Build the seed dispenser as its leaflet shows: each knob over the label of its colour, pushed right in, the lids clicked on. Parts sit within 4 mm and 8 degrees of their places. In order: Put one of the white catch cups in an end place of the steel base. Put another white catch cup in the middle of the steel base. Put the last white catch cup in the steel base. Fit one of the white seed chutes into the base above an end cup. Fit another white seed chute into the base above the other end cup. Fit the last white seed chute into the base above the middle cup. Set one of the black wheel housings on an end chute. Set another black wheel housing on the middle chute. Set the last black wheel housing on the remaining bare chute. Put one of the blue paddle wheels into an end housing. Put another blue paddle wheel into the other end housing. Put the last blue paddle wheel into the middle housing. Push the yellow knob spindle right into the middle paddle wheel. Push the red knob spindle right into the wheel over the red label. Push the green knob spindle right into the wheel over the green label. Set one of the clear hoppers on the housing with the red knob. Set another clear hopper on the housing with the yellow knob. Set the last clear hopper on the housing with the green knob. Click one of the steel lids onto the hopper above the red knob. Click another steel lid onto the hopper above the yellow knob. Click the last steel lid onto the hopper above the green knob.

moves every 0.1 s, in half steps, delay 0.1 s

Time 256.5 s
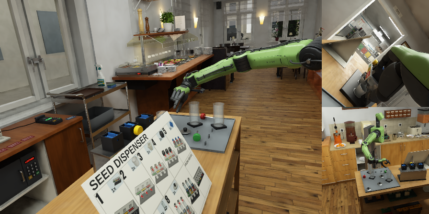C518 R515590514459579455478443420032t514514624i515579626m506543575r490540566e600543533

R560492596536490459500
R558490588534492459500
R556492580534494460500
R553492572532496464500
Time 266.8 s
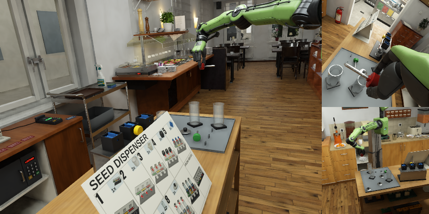C518 R555548573504599490446494416020t515521624i515568625m507544564r489543556e599491540

R501466498e502456501
R501474498e500468500
R501484498e500484500
hold
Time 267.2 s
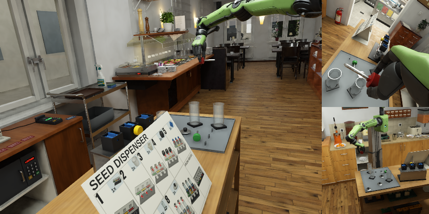C518 R555541572504599491446494416020t515522624i515568625m507545563r489543556e600482541

hold
hold
hold
R492510490493510501500
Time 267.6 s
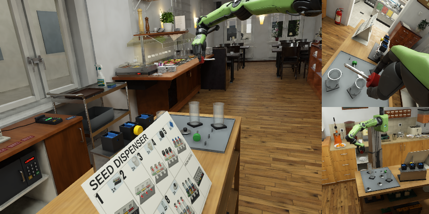C518 R555541572504599490446494416020t515522624i515568625m507545563r489543556e600481541

R484526477486520502500
R474544462477532503500
R463558450471540502500
R456568438466544502500
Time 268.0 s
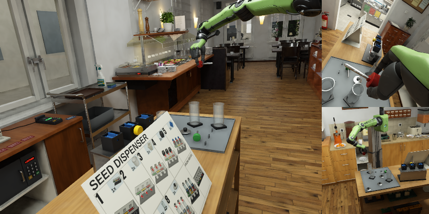C518 R550547566500598478432484428020t515522624i515568625m507545563r489543556e603483542

R452572427465546499500
R448574417467546496500
R447574410468548494500
R447572405470548493500
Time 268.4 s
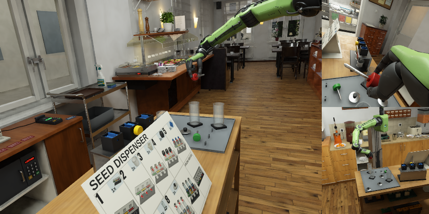C518 R540562550491590457413472459020t515522624i515568625m507545563r489543556e612490544

R451568405474550490500
R457562408478548490500
R462554410484548491500
R469546418491546491500
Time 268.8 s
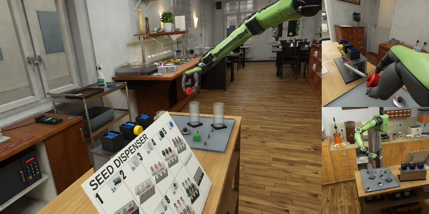C518 R530575530480582446404474496020t515522624i515568625m507545563r489543556e618500544

R477536426494546493500
R484526433497546492500
R493518439497546492500
R499508445497546492500t502512498
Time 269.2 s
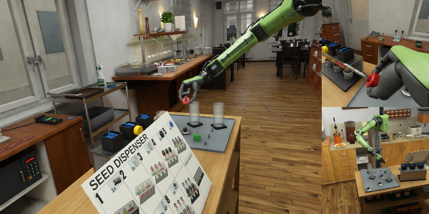C518 R525582515468581451406480529020t515522624i515568625m507545563r489543556e624509543

R505502445496546494500
R512498446492548494500
R516496446485552493500
R518494447479554493500
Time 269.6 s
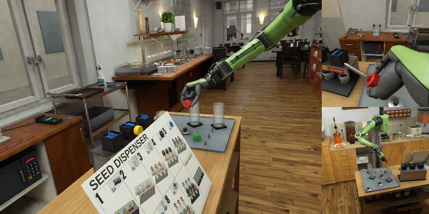C518 R526582504456581460421487560020t515522624i515568625m507545563r489543556e629520539

R516496446475554493500
R510502445471554491500
R505506445468552488500
R503508444467550485500
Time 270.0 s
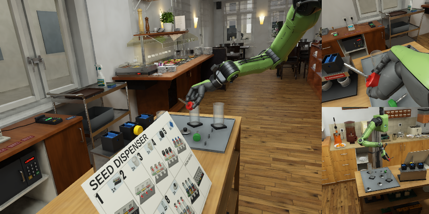C518 R528582493446576464450506586020t515522624i515568625m507545563r489543556e633541525

R502512444467548481500
R499514440467546476500
R497516435466544473500
R497516430468542470500
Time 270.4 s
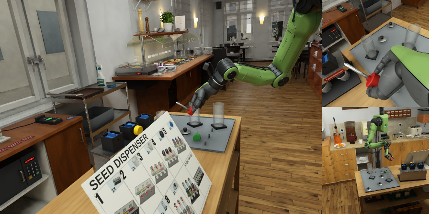C518 R528584481444575464484532593020t515522624i515568625m507545563r489543556e627558503

R496514428468540468500
R492512430473536468500
R486512439478530470500
R475510453486524474500
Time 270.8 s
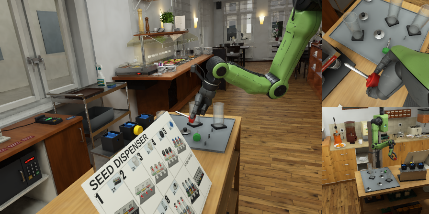C518 R527587466451579462518551584020t515522624i515568625m507545563r489543556e614564482

R460508466491518476500
R440506486496512476500
R425504501500508476500
R422500512502504477500
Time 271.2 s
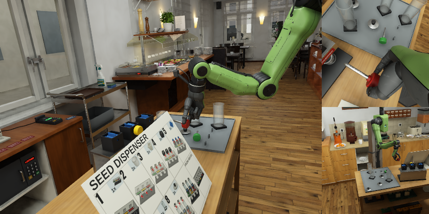C518 R518589461461584463538551577020t515522624i515568625m507545563r489543556e598560471

R426498517502504481500
R443498518500504485500
R460498515501502489500
R481498509
